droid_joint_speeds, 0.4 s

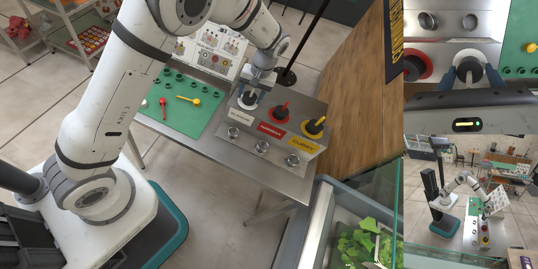R joints 6 34 93 0 54 150, 631 -57 155, 0 0 -100, -42 91 0, 61. Torso joints 445. Base. Camera 124 -259 687, 41 32 -85, 72 -69 9

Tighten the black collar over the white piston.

[0.00, 0.00, 0.01, 0.00, -0.01, -2.06, 0.44, 0.000, 0.000, 0.000, 0.000]
